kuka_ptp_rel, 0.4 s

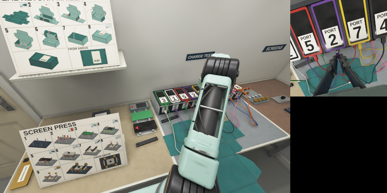R joints 39 54 -5 60 5 66 -44, 510 -429 124, 0 0 -100, 0 -100 0, 11. Torso joints 374. Base. Camera 2 114 699, 73 -19 -65, -25 -97 0

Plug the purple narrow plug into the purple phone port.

PTP_REL {A1 -0.62, A2 2.24, A3 0.03, A4 -4.26, A5 0.00, A6 2.06, A7 0.98}
GRIP(0.0)
